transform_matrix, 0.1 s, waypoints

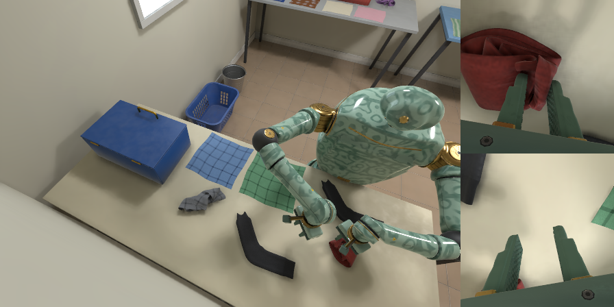R 534 -162 115, 0 -1 -100, -77 -64 0, 35. L 486 22 40, -1 0 -100, -64 -77 1, 23. Base. Camera 852 -327 960, -51 -23 -83, -42 91 1
right matrix: 0.644 -0.765 0.002 0.534 -0.765 -0.644 -0.009 -0.162 0.008 0.004 -1.000 0.115; gripper: 0.035
left matrix: 0.769 -0.639 -0.009 0.486 -0.639 -0.769 -0.004 0.022 -0.004 0.008 -1.000 0.040; gripper: 0.023
base: 0.000 0.000 0.000

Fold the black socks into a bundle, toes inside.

right matrix: 0.644 -0.765 0.003 0.534 -0.765 -0.644 -0.009 -0.162 0.008 0.004 -1.000 0.115
left matrix: 0.774 -0.633 -0.004 0.472 -0.633 -0.774 -0.007 0.005 0.001 0.008 -1.000 0.045
